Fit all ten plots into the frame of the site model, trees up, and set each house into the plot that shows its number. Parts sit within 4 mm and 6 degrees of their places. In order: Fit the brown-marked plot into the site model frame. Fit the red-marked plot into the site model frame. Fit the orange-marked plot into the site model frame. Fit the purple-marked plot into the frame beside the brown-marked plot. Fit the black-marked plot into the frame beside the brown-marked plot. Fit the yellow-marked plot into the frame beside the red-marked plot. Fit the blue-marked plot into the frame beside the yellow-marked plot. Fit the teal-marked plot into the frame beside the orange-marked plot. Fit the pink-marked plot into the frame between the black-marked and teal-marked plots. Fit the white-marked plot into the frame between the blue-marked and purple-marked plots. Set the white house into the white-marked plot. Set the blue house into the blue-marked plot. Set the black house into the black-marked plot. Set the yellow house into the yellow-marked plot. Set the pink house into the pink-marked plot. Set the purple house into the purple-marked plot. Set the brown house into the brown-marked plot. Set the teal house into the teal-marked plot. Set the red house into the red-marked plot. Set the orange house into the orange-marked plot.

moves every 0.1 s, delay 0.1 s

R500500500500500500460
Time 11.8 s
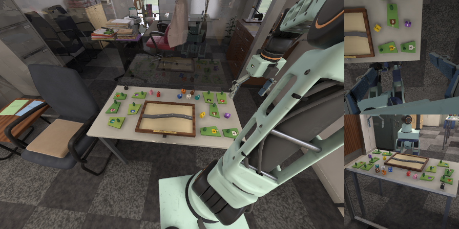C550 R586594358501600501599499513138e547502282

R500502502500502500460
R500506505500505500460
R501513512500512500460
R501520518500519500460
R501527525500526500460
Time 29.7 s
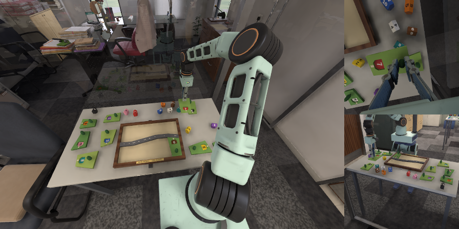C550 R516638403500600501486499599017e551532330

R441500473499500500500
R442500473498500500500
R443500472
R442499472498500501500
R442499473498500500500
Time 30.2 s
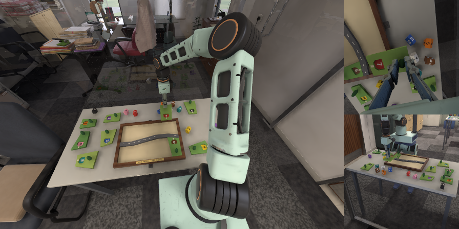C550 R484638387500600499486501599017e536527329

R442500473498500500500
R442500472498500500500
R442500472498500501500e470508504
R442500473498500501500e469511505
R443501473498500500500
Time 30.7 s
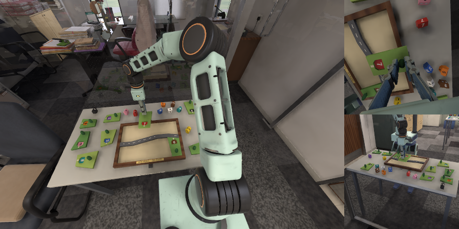C550 R455638373500600496487504599017e518529330

R446503474498500500500
R453508477
R467517484498500501500
R480524490
R491521496
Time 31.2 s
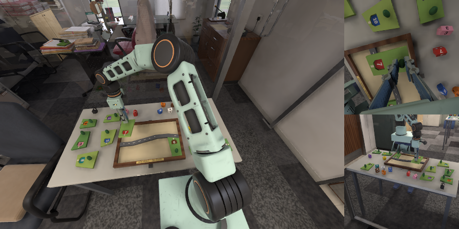C550 R427643360501600492487508599017e500537331

R497513499
R501507500
hold
hold
R500499500
R500500500
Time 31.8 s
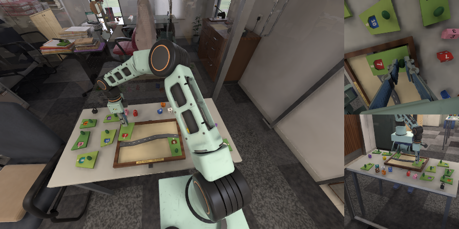C550 R426649359500600492486508599017e498541332

R500506502
R501511503499500500500
R501512502
R500509501
R499506500
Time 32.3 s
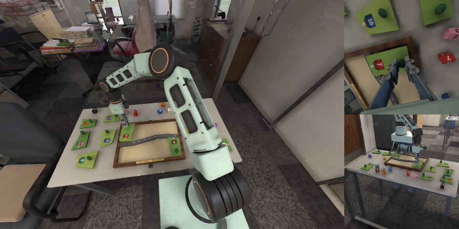C550 R426653360500600491487509599017e497543333

R499504501
R499502502
R499501503
R499500502502500500500
R499501500504501500500
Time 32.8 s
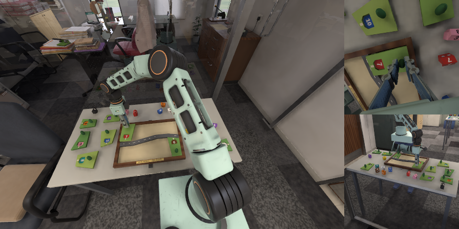C550 R426655361500600491486509599017e496545334

R500501500505501500500
R500501500505500501500
R500502500504500501500
R499503500504500500500
R499503500
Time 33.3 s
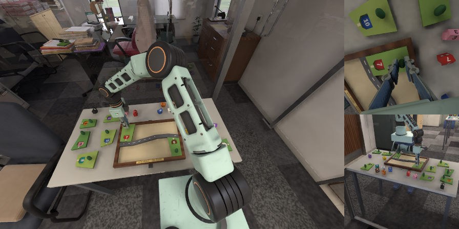C550 R425656360499600499487501599017e495541331

R499503500
hold
R500502500
hold
hold
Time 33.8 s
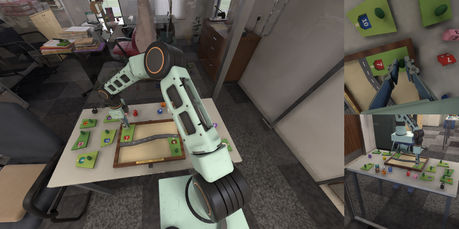C550 R425657359499600500487500599017e494541331

R500500500500500500520
hold
hold
hold
hold
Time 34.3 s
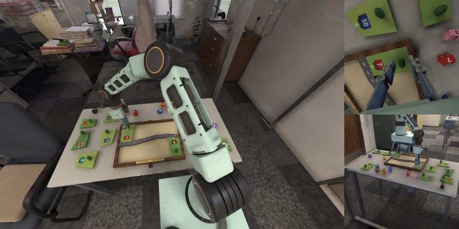C550 R425657359499600501487499599038e495541331

hold
R500496500
R500489500
R500480500
R502474501
R511476503e516487498
